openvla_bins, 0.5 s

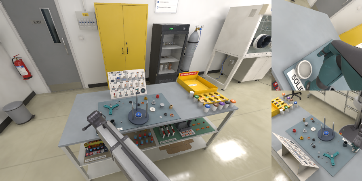R -293 269 831, 15 75 65, -58 -46 67, 48, tips 14 2 122, 15 93 121, 7 37 86, -8 31 78, -18 32 70. Base. Camera 757, 0 -82 -57

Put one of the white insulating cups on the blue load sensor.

126 140 135 128 128 128 130 128 128 128 128 128 128 128 128 128 128 128 128 128 128 128 128 128 128
